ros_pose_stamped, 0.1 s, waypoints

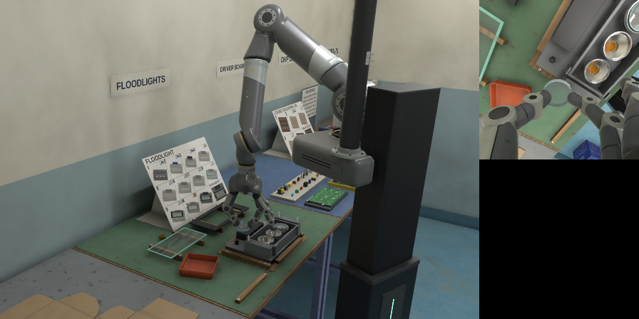R 304 217 143, 0 1 -100, -59 -81 -1, 25, tips 0 -25 176, 30 99 175, 0 23 178, -30 99 175. Base. Camera -852 1114 830, 76 -57 -31, -59 -81 4
pose: {position: {x: 0.3044, y: 0.2170, z: 0.1435}, orientation: {x: -0.950, y: 0.311, z: 0.000, w: 0.004}}
gripper: {position: 0.0246}
thumb: {thumb_x: 0.0000, thumb_y: -0.0245, thumb_z: 0.1759}
index: {index_x: 0.0303, index_y: 0.0993, index_z: 0.1748}
middle: {middle_x: 0.0000, middle_y: 0.0234, middle_z: 0.1784}
ring: {ring_x: -0.0303, ring_y: 0.0993, ring_z: 0.1749}
base: {forward: 0.0000, left: 0.0000, turn_left: 0.000}

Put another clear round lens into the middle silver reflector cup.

pose: {position: {x: 0.3096, y: 0.1845, z: 0.1316}, orientation: {x: -0.950, y: 0.311, z: -0.001, w: 0.002}}
gripper: {position: 0.0097}
thumb: {thumb_x: 0.0000, thumb_y: -0.0132, thumb_z: 0.1723}
index: {index_x: 0.0303, index_y: 0.1001, index_z: 0.1743}
middle: {middle_x: 0.0000, middle_y: 0.0046, middle_z: 0.1715}
ring: {ring_x: -0.0303, ring_y: 0.0991, ring_z: 0.1750}
base: {forward: -0.0009, left: 0.0000, turn_left: 0.000}
